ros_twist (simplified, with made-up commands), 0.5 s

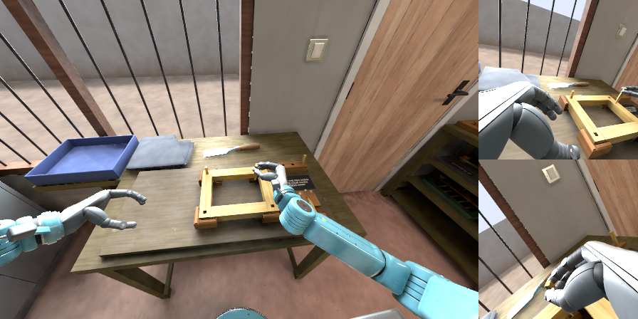R 535 -139 159, 72 63 -28, 66 -75 1, 5, tips 16 35 124, 22 54 125, 4 56 126. L 407 230 180, -4 -82 -58, -100 5 0, 56, tips 15 -11 124, 21 -82 126, 4 -82 126. Base. Head -9 43. Camera 147 -12 576, 72 -11 -68, -15 -99 0

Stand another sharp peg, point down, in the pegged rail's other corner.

right_twist: {linear: {x: -0.080, y: 0.174, z: 0.001}, angular: {x: 0.01, y: 0.00, z: 0.70}}
right_gripper: {position: 0.000}
right_thumb: {thumb_x: 0.003, thumb_y: -0.002, thumb_z: 0.002}
right_index: {index_x: -0.002, index_y: -0.002, index_z: 0.000}
right_middle: {middle_x: 0.000, middle_y: 0.000, middle_z: -0.003}
left_twist: {linear: {x: 0.000, y: 0.000, z: 0.000}, angular: {x: 0.00, y: 0.00, z: 0.00}}
left_gripper: {position: 0.056}
left_thumb: {thumb_x: 0.000, thumb_y: 0.000, thumb_z: 0.000}
left_index: {index_x: 0.000, index_y: 0.000, index_z: 0.000}
left_middle: {middle_x: 0.000, middle_y: 0.000, middle_z: 0.000}
cmd_vel: {linear: {x: 0.000, y: 0.000}, angular: {z: 0.000}}
head: {pan: 0.00, tilt: 0.00}
